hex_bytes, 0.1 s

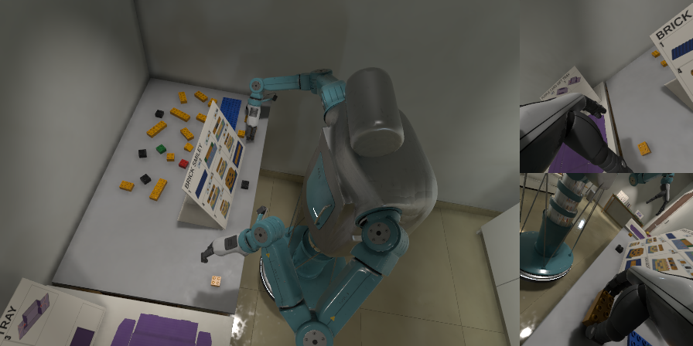R 98 1210 1028, 0 100 0, -19 0 -98, 59, tips 15 8 125, 21 81 125, 4 82 125. L 4 984 348, 0 100 0, 99 -1 12, 96, tips 15 12 123, 21 -106 124, 4 -106 125. Base. Camera 1232, 9 83 55, 99 -11 0

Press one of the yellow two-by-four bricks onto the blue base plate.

8078667758008008008AD800800800800800800800800800800800800800800800000800800800800800800800800800800800800
